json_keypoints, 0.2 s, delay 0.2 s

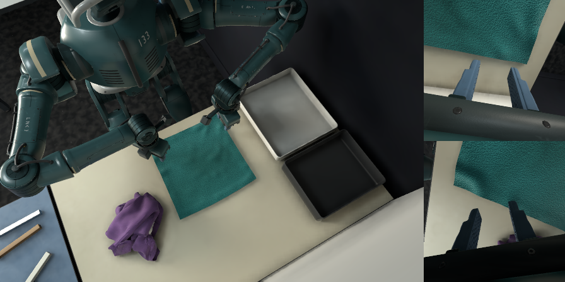R 323 -53 848, 0 0 -100, 81 58 0, 41. L 321 208 844, -7 0 -100, -100 1 7, 41. Base. Camera 747 -44 1807, -36 17 -92, 47 88 -2
{"right": {"points": [322.9, -53.8, 968.3, 298.3, -71.0, 848.3, 347.6, -35.9, 848.4]}, "left": {"points": [330.2, 207.8, 963.5, 290.6, 207.9, 846.1, 351.7, 207.5, 841.5]}, "base": [0.0, 0.0, 0.000]}

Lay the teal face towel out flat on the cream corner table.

{"right": {"points": [348.1, -57.6, 967.3, 321.1, -67.4, 847.3, 375.0, -47.1, 847.4]}, "left": {"points": [351.8, 208.3, 965.6, 317.4, 209.1, 847.0, 375.6, 208.6, 844.4]}, "base": [-0.2, 0.0, 0.000]}
